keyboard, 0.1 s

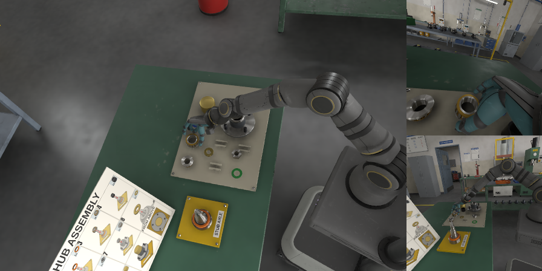R -186 1038 547, -33 86 -40, -76 0 65, 43, tips 13 1 105, 13 78 105, 5 37 62. Base. Camera 1059, -12 88 47, 99 14 0

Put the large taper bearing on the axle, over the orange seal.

> x1
